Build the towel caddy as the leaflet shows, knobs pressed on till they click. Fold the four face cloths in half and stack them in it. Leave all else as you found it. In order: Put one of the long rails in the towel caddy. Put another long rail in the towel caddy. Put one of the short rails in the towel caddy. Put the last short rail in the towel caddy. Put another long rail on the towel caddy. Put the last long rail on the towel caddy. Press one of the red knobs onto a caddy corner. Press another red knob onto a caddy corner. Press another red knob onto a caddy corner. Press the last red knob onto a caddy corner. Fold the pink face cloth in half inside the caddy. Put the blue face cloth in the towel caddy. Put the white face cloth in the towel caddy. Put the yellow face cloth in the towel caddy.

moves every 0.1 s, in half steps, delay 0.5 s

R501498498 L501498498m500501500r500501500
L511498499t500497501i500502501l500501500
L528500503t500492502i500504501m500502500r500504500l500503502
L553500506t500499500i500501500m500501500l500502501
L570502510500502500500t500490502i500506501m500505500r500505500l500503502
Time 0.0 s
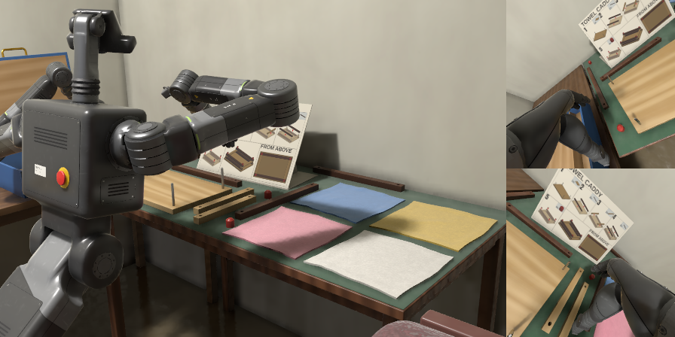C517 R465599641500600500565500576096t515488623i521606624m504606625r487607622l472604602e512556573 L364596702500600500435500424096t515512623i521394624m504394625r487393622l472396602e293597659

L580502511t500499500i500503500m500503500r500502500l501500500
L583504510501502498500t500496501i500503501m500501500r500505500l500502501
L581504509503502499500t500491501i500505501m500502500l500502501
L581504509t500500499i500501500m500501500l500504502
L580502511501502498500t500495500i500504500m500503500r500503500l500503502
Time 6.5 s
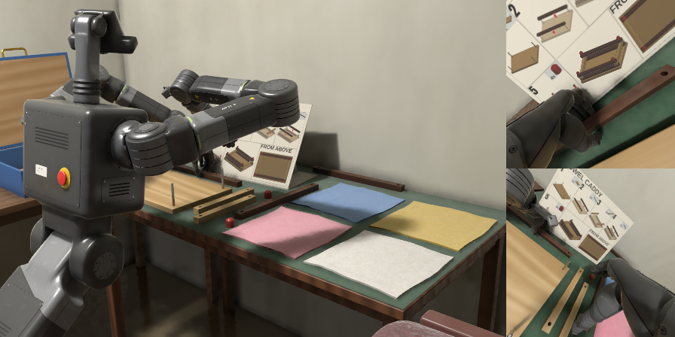C517 R465599641500600500565500576096t515488623i521606624m504606625r487607622l472604602e512556573 L451642718500600500431500428033t515478624i521430626m504429625r488429622l472425609e367553689

Lt500496500m500505500r500505500l500505500
Lt500494499i500505499m500501500r500501500l500505500
Lt501483495i500511497m500503498r500503499
Lt503472489i500516495m500506496r500505498
Lt503471488m500507496
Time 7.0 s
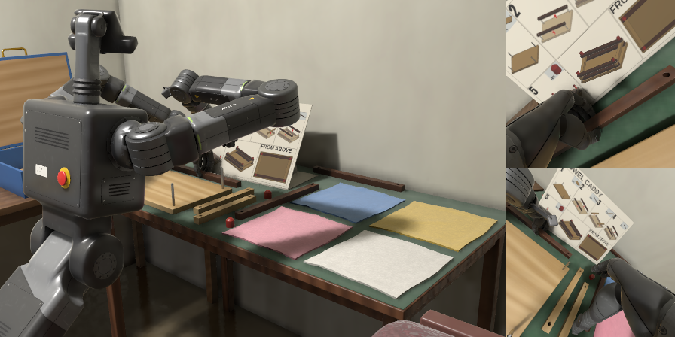C517 R465599641500600500565500576096t515488623i521606624m504606625r487607622l472604602e512556573 L451642718500600500431500428023t515473625i521433626m504435625r488435622l472432609e367553689

Lt503471489i499515495m500509497l500502500
Lt502472489
hold
hold
L499486497
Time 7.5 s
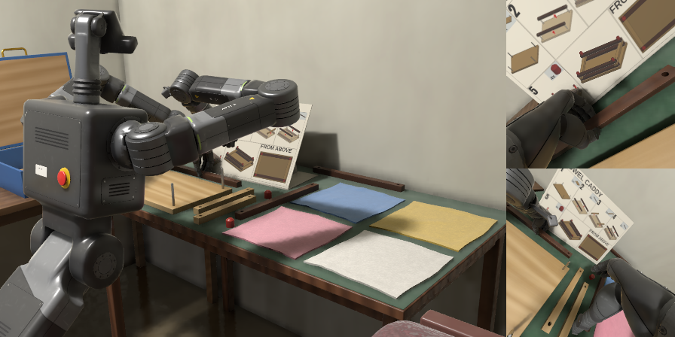C517 R465599641500600500565500576096t515488623i521606624m504606625r487607622l472604602e512556573 L451642718500600500430500428018t516470624i521437625m504436625r487437622l472438609e367553689

L499472497
L497458495
L497448495
L496444492
L496444492
L497446491500502500500
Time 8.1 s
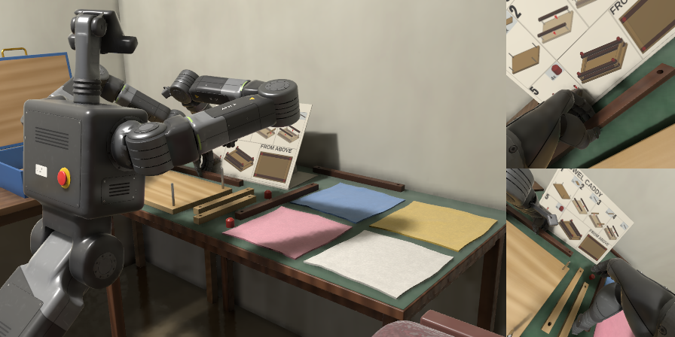C517 R465599641500600500565500576096t515488623i521606624m504606625r487607622l472604602e512556573 L451640718500600500430500428018t516470624i520436625m504437625r487438622l472440609e366552689

L495446488
L494448486500504500500t500473489i500516495
L492450480
L488460471
L483470461500502500500
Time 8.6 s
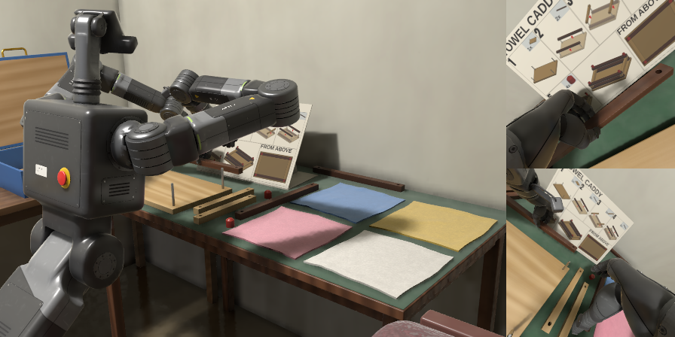C517 R465599641500600500565500576096t515488623i521606624m504606625r487607622l472604602e512556573 L450628717500600500431500428018t517470624i520436625m504437625r487438622l472440609e363545687

L481484456
L479496453
L478504451
L477504453t499473489
L483502463
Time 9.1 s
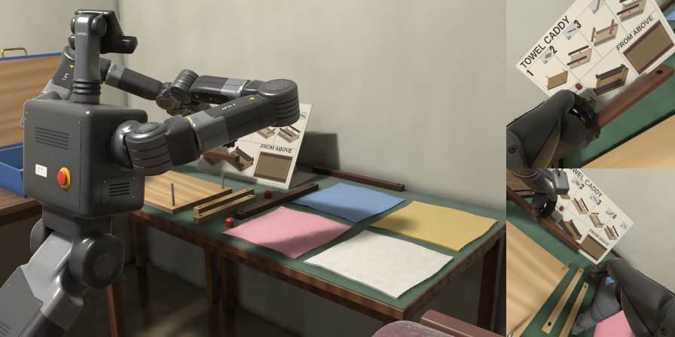C517 R465599641500600500565500576096t515488623i521606624m504606625r487607622l472604602e512556573 L448617712500600501429500430018t517470624i521436625m504437625r487438622l472440609e358539685

L489500475
L494500486
hold
hold
hold
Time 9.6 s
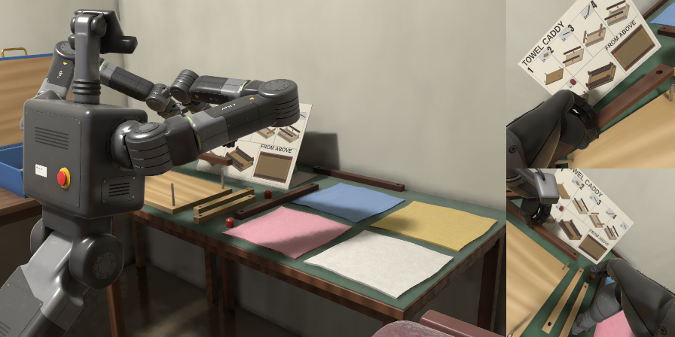C517 R465599641500600500565500576096t515488623i521606624m504606625r487607622l472604602e512556573 L443617700500600501428501430018t516470624i521436625m504437625r487438622l472440609e352536684

hold
Lt498473489
hold
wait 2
L501498498498502499500
L501500498498504499500
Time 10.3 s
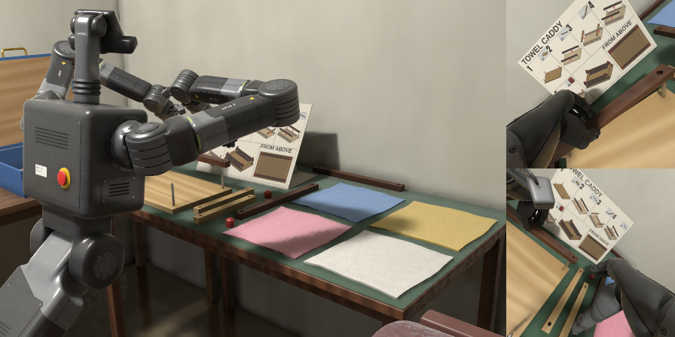C517 R465599641500600500565500576096t515488623i521606624m504606625r487607622l472604602e512556573 L441617698500600500429500430018t516470624i521436625m504437625r487438622l472440609e351536683

L499502497499506497500
L498502499499506497500
L499502497499506497500
hold
L501498498500502500500
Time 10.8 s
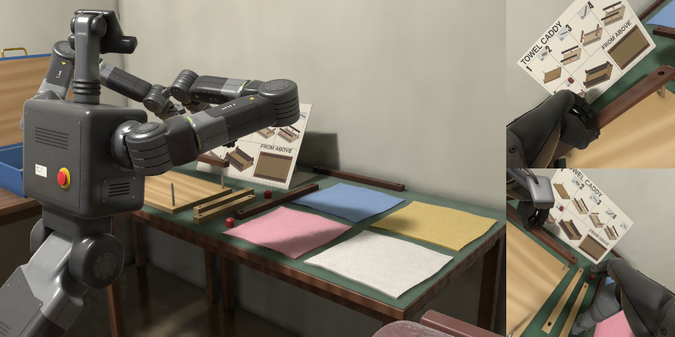C517 R465599641500600500565500576096t515488623i521606624m504606625r487607622l472604602e512556573 L442617698500600499428500431018t516470624i521436625m504437625r487437622l472440609e351536683

hold
hold
hold
L499498497
L499498497500498500500
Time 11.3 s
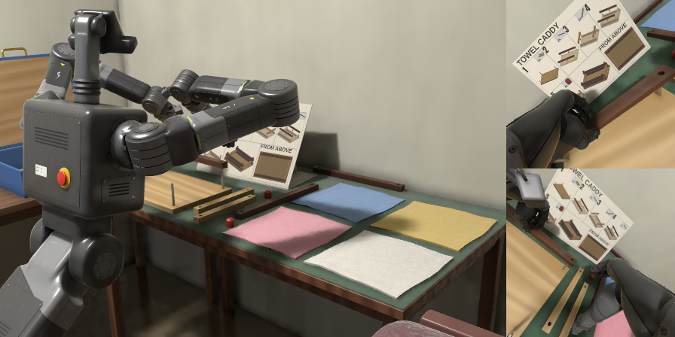C517 R465599641500600500565500576096t515488623i521606624m504606625r487607622l472604602e512556573 L441618698502600498425500434018t516470624i521436625m504437625r487437622l472440609e350537684

hold
L499498497500498500500
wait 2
Lt498473490i499517494m501509496r501505498
L501496498
hold
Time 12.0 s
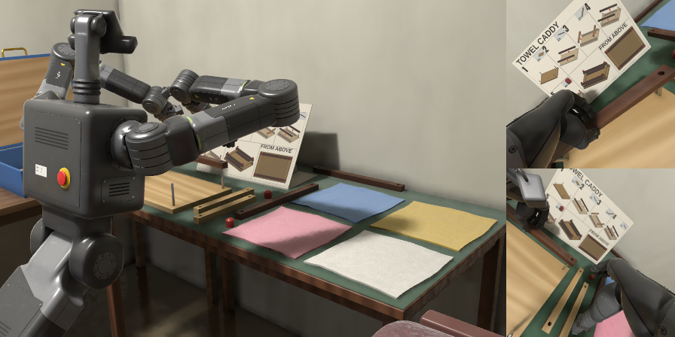C517 R465599641500600500565500576096t515488623i521606624m504606625r487607622l472604602e512556573 L441619698502600498425500433018t516470624i521436625m504437625r487437622l472440609e350537684

hold
L501498498
L501502498
L501504498t499472489i500515495m500508497r501504499
L501496498
hold
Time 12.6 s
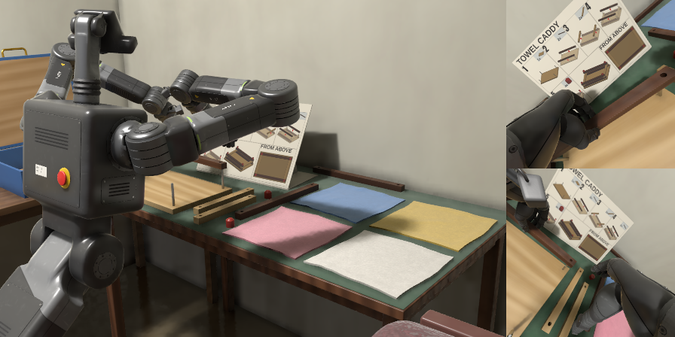C517 R465599641500600500565500576096t515488623i521606624m504606625r487607622l472604602e512556573 L441619698502600498426500433018t515471624i521437625m505437625r488438621l472440609e350537684

hold
L499498497
hold
hold
L499492497
L499490497500498500500
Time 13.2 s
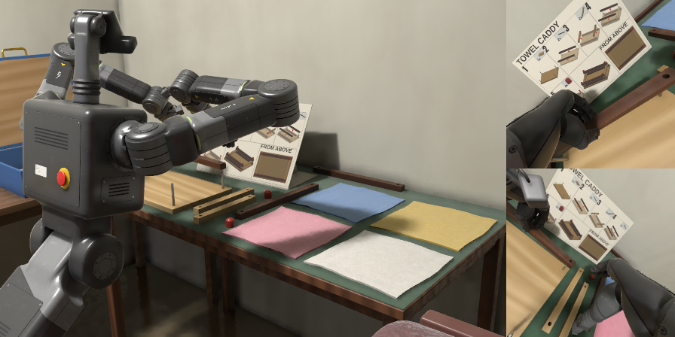C517 R465599641500600500565500576096t515488623i521606624m504606625r487607622l472604602e512556573 L442619698502600498426500433018t515471624i522438625m504437625r488437622l472440609e350537684

L501490498
L501494498502496501500
L501496498502494501500t501472489r500505498
L501496498502492501500e503510505
Le499518508
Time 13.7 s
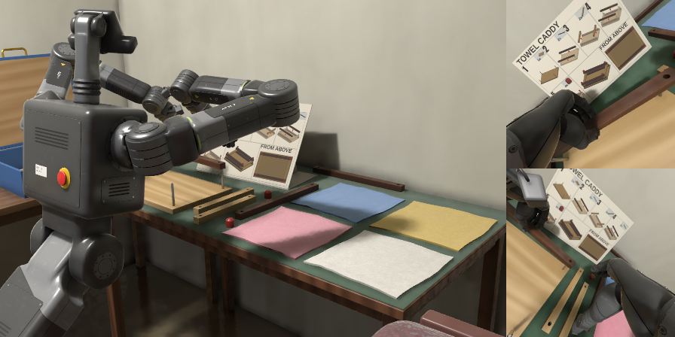C517 R465599641500600500565500576096t515488623i521606624m504606625r487607622l472604602e512556573 L442618698502600498426500433018t514471624i522438625m504437625r488437622l472440609e350537684

L499496497500496500500
hold
hold
hold
hold
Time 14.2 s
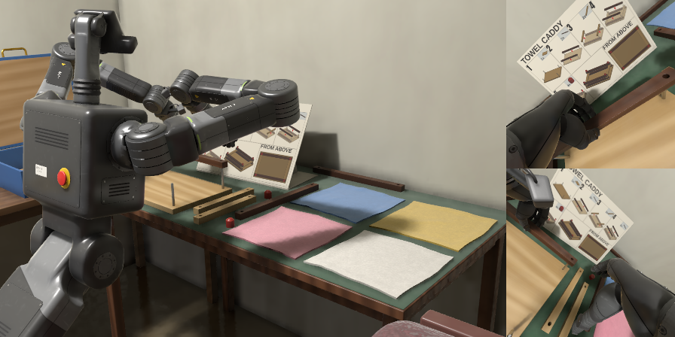C517 R465599641500600500565500576096t515488623i521606624m504606625r487607622l472604602e512556573 L442618698501600499429500430018t515471624i522437625m504437625r488437622l472440609e351537684

L501498496
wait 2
L499498497
L499500497
L499502497
L501502498
L501504498
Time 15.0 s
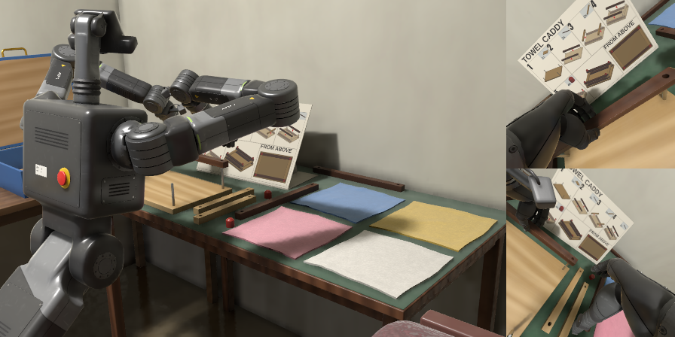C517 R465599641500600500565500576096t515488623i521606624m504606625r487607622l472604602e512556573 L442618698501600499430500429018t515471624i522437625m504437625r488437622l472440609e350538685

L501504498t502472489i498515494
L499504497
L499502497
L499502497
L501504498
L501504498
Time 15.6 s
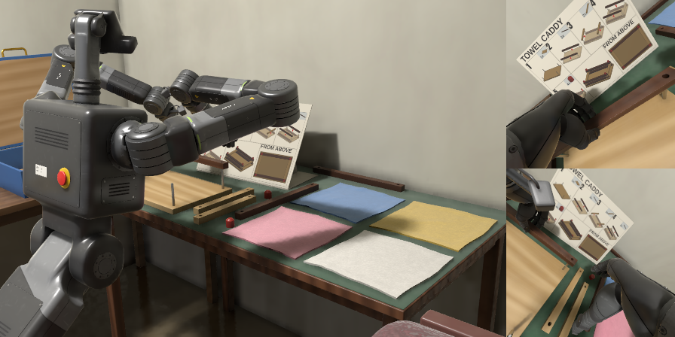C517 R465599641500600500565500576096t515488623i521606624m504606625r487607622l472604602e512556573 L442619698501600499430500429018t515470624i522437625m504437625r488437622l472440609e351539685

L499504497
L499502497
hold
L501500498
hold
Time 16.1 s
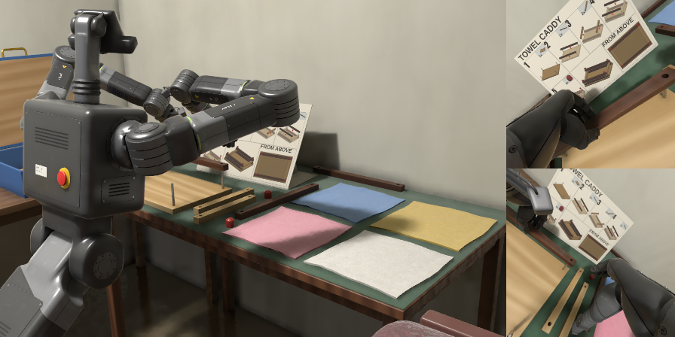C517 R465599641500600500565500576096t515488623i521606624m504606625r487607622l472604602e512556573 L442620698501600499430500429018t515470624i520437625m504437625r488437621l472440609e351540685

hold
hold
hold
L499500497
L499502497
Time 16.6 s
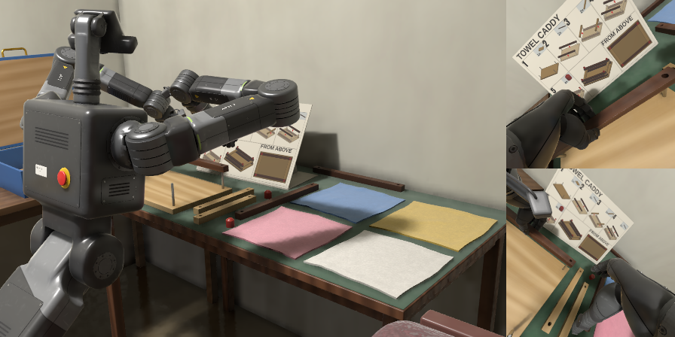C517 R465599641500600500565500576096t515488623i521606624m504606625r487607622l472604602e512556573 L442622698501600499430500429018t515470624i520437625m504437625r488437621l472440609e351540686

L499506497
L501508498
L501508498
L499508497e501510504
L499508497e503514505
L501508498
L501508498
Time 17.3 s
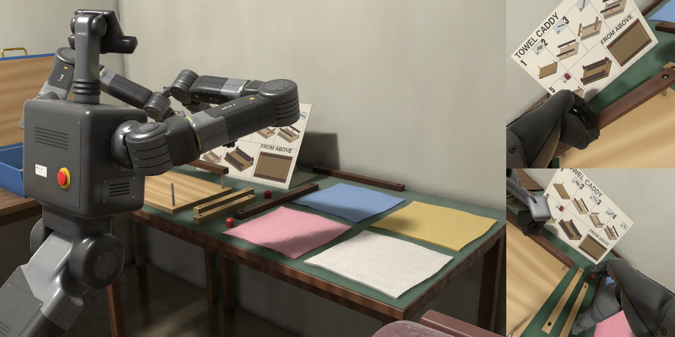C517 R465599641500600500565500576096t515488623i521606624m504606625r487607622l472604602e512556573 L442623698501600499430500429018t515470624i520437625m504437625r488437621l472440609e352541686

L499508497
L499508497
L501508498
L501508498
L501508498
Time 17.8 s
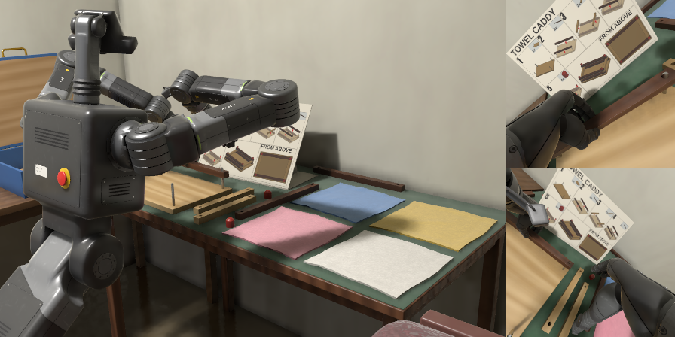C517 R465599641500600500565500576096t515488623i521606624m504606625r487607622l472604602e512556573 L442626698501600499430500429018t515471624i520437625m504437625r488437621l472440609e352543687

L499508497
L499508497
L499508497
L501508498
L501508498
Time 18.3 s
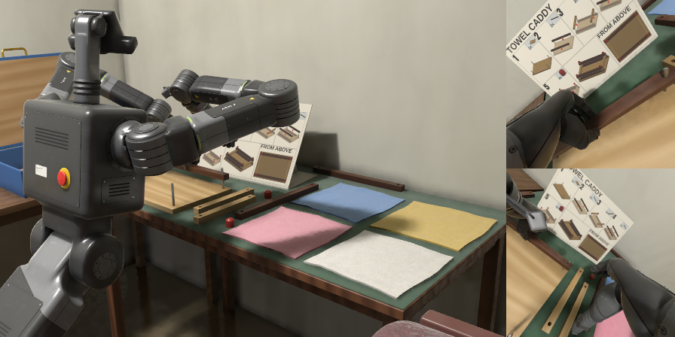C517 R465599641500600500565500576096t515488623i521606624m504606625r487607622l472604602e512556573 L442629698501600499430500429018t515470624i520437625m504437625r488437621l472440609e353545687

L501508498
L499508497
L499508497
L499508497
L501508498t503472489r500504499
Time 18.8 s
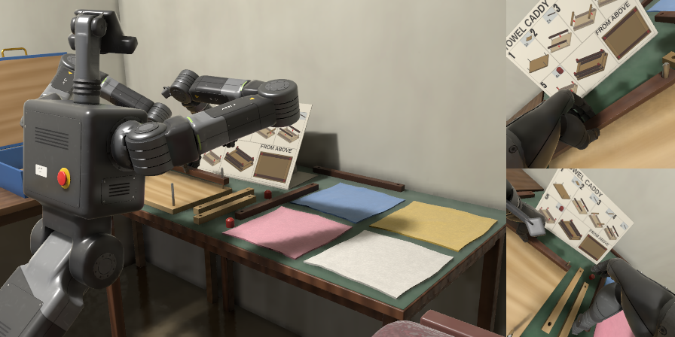C517 R465599641500600500565500576096t515488623i521606624m504606625r487607622l472604602e512556573 L442632698501600499430500429018t515470624i520437625m504437625r488437621l472440609e354546688

L501508498
L499508497
L499508497
L499508497
L501506498
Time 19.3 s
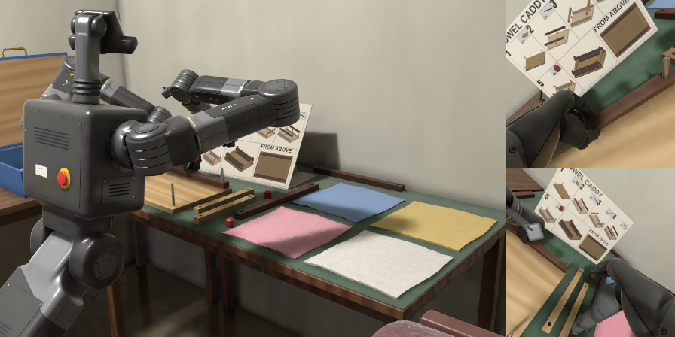C517 R465599641500600500565500576096t515488623i521606624m504606625r487607622l472604602e512556573 L442635698501600499430500429018t515470624i520437625m504437625r488437621l472440609e354548688

L501496498
hold
hold
hold
hold
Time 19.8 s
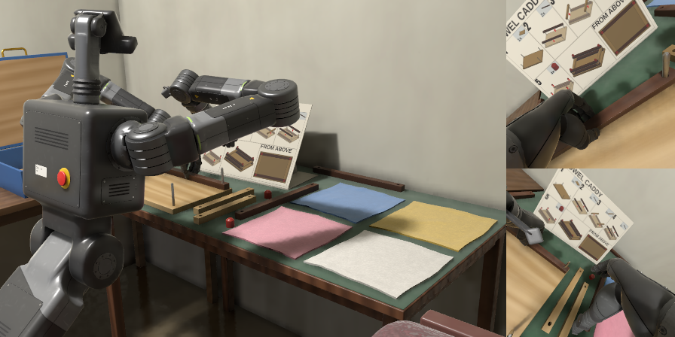C517 R465599641500600500565500576096t515488623i521606624m504606625r487607622l472604602e512556573 L442637698502600499430501429018t515470624i520437625m504437625r487437622l472440609e355549689

L499498497
Lt502485496i500507498m500504499r500502499
Lt500501500i500501500m500501500r500501500
Li500499500m500499500r500499500l500499500
Lt500501500i500499500m500498500r500498500l500498500
Lt500501500i500498500m500497500r500497500l500497500
Lt500502500i500497500m500497500r500497500l500496500
Lt500508500i500491500m500492500r500491500l500488500
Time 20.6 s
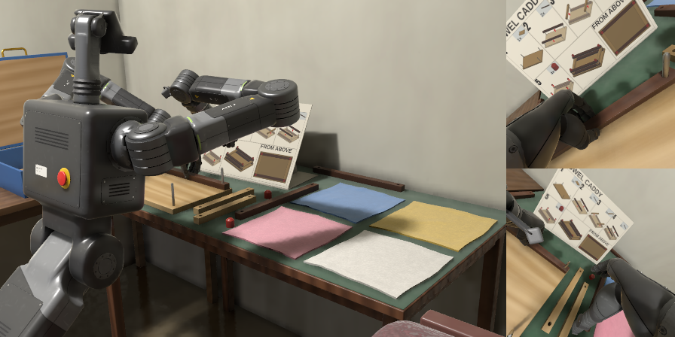C517 R465599641500600500565500576096t515488623i521606624m504606625r487607622l472604602e512556573 L442637698501600499430500429018t515471624i520437625m504437625r487437622l472440609e355549689

Li501491500m500492500l500487500
Li501494500l501490500
hold
Lr500499500
hold
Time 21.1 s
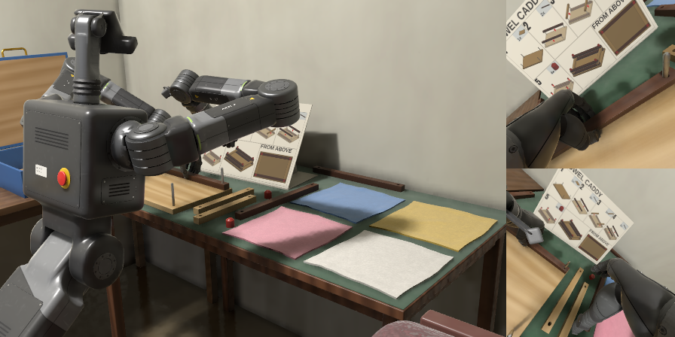C517 R465599641500600500565500576096t515488623i521606624m504606625r487607622l472604602e512556573 L442637698501600499430500429026t515474625i520434625m504433625r487433622l472436609e355549689

L501486498
L501468498t500499500
L499454497
L499448497
L499448497
L501450498
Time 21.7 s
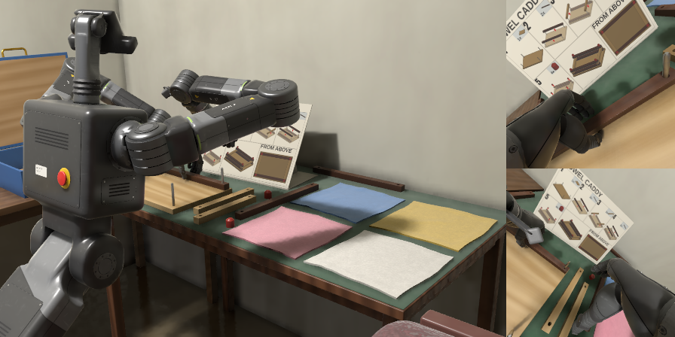C517 R465599641500600500565500576096t515488623i521606624m504606625r487607622l472604602e512556573 L442637698501600499430500429040t515481625i521426625m504426625r487426622l473424610e355549689

L501460498
hold
hold
hold
R507498498500506500500t500501500r500499500l500499500 L494480498
